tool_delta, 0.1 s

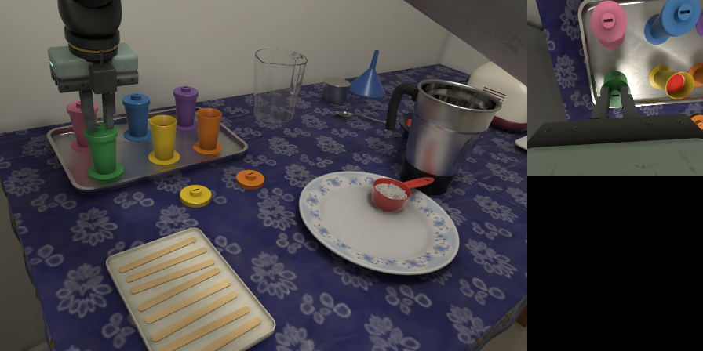R -230 301 576, -9 99 13, 81 0 59, 17. Base. Camera 400, 6 54 84, 99 -12 0

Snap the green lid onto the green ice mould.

R500500503500500500483
